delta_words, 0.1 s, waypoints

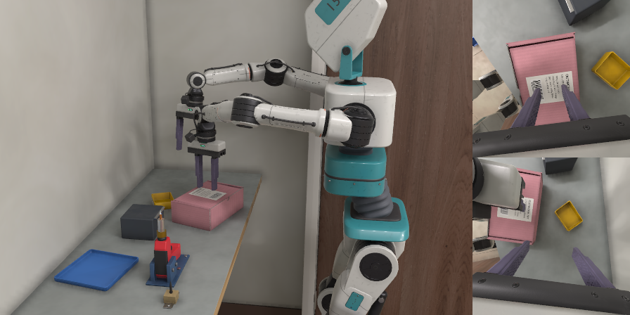R -171 555 1883, -9 99 -8, -88 -4 48, 100. L -106 646 1739, 0 100 0, -87 0 48, 48. Base. Camera 757, 0 30 95, 100 0 0

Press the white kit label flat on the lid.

R right 0 L right 0 tipaway 0 open 27 B501500500
